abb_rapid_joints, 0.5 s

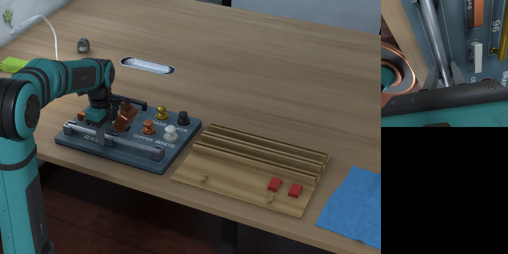R joints -4 0 118 -1 62 104, 611 41 795, 0 -1 -100, 99 -16 0, 31. Camera -801 -661 1935, 78 24 -58, 28 -96 -2
MoveAbsJ [-4.5,-0.3,117.9,-0.5,62.3,104.1], vmax, fine, tool0;
g_MoveTo 31.1;

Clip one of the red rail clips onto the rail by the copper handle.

MoveAbsJ [-0.9,-2.8,113.7,-0.6,69.0,100.4], vmax, fine, tool0;
g_MoveTo 57.1;
